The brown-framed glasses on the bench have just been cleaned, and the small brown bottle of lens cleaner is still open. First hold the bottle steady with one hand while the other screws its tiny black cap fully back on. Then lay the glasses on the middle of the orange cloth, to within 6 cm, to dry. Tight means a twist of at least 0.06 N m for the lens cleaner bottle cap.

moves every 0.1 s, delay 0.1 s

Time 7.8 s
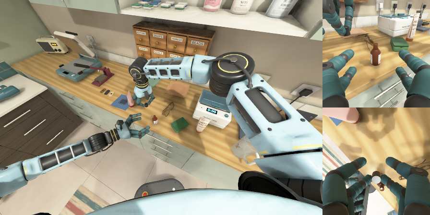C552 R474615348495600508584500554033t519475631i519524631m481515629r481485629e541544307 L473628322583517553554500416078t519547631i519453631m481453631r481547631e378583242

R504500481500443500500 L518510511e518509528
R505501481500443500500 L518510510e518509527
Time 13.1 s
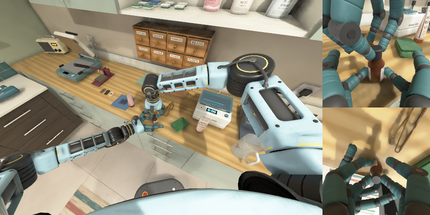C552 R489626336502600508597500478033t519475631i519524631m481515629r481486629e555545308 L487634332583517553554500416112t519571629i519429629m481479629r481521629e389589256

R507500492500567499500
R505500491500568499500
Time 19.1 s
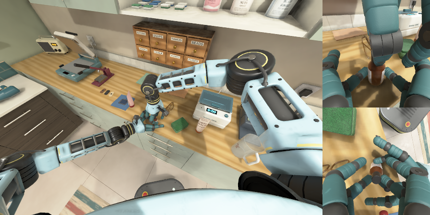C552 R490626328506600493425500434033t519475631i519524631m481515629r481486629e553543307 L488634332583517553554500416112t519571629i519429629m481479630r481521630e389589256

R495501496500531500500
R495501496500530500500
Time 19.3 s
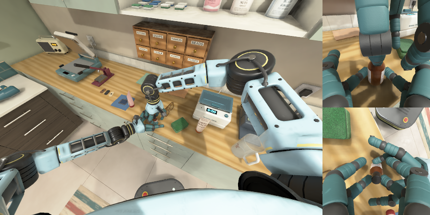C552 R490626328505600493416500446033t519475631i519524631m481515629r481486629e553543307 L488634332583517553554500416112t519571629i519429629m481479630r481520629e389589256

R496501497500525500500
R498501497500516500500
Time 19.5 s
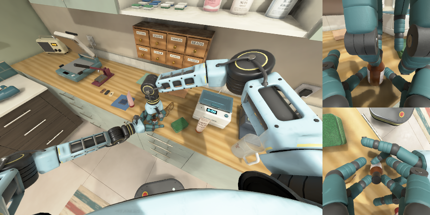C552 R489626328504600492408500460033t519475631i519524631m481515629r481486629e553543307 L488634332583517553554500416112t519571629i519429629m481479630r481520629e389589256

R499501498
L499500498
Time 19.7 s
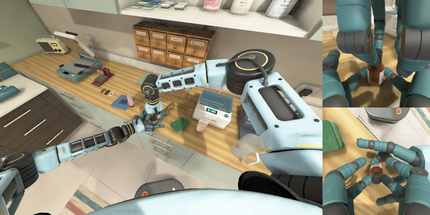C552 R489626328503600492405500468033t519475631i519524631m481515629r481486629e553543307 L488634332583517553553500415112t519571629i519429629m481478630r481519629e389589256

hold
hold
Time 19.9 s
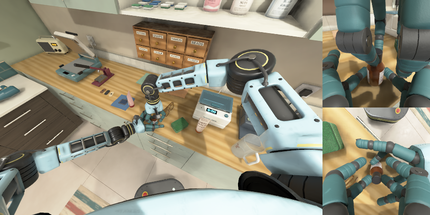C552 R489626328502600492405500469033t519475631i519524631m481515629r481486629e553543307 L488634332583517553553500415112t519571629i519429629m481478630r481519629e389589256

Rm500503499r500498499
Rm500510499r500491499
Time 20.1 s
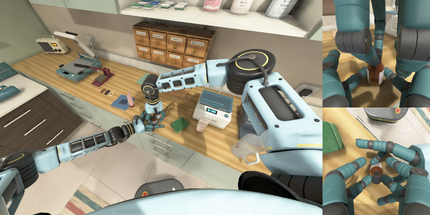C552 R489626328502600492405500469033t519475631i519524631m481515629r481486629e554543307 L488634332583517553553500415112t519571629i519429629m481478630r481519629e389589256

Rr500493498
Rm500510499r500492498
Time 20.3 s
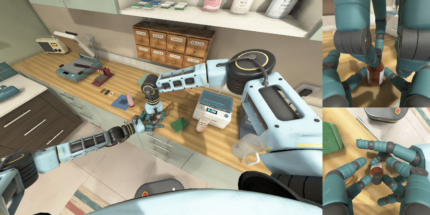C552 R489626327503600491405500470033t519475631i519524631m481520629r481482628e554543307 L488634332583517553554500416112t519571629i519429629m481478630r481519629e389589256

Rm500508501r500491501
Rm500504502r500494503
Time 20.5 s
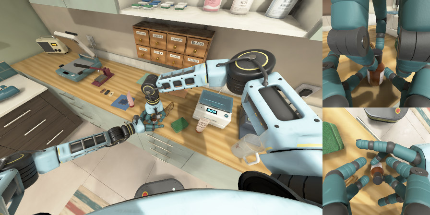C552 R489626327503600491405500470033t519475631i519524631m481525628r481478627e554543307 L488634332583517553554500416112t519571629i519429629m481479630r481519629e389589256

Rm500501502r500497503
Rm500499502r500499503
hold
